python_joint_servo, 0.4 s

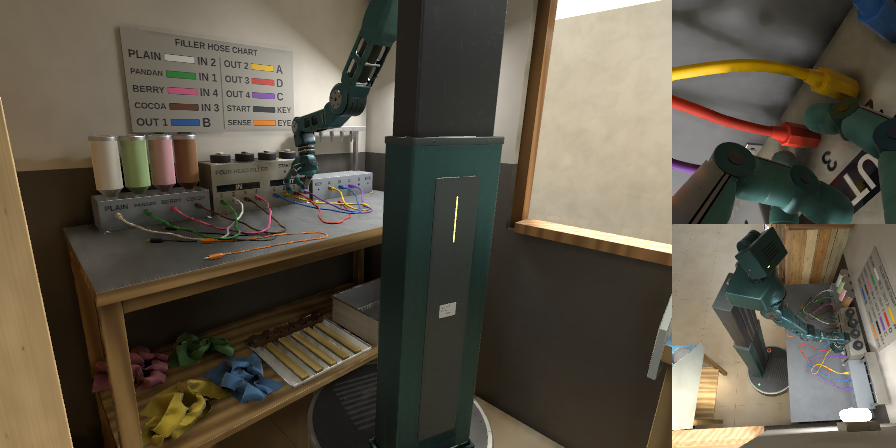R joints -13 30 51 0 -95 -2, 554 114 51, 41 12 -90, 87 24 43, 35, tips 0 29 106, 21 12 152, -21 12 152. Torso joints 792. Base. Camera -796 548 298, 89 -39 -25, -40 -92 1
arm.servo_j([-0.232, 0.517, 0.890, -0.007, -1.659, -0.042])
arm.gripper.move(0.035)
arm.move_thumb(0.000, 0.029, 0.106)
arm.move_index(0.021, 0.012, 0.152)
arm.move_middle(-0.021, 0.012, 0.152)
torso.move(0.792)
base.move(0.000, 0.000, 0.000)

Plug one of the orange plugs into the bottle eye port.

arm.servo_j([-0.341, 0.199, 1.479, 0.040, -1.807, 0.291])
arm.move_middle(-0.021, 0.012, 0.151)
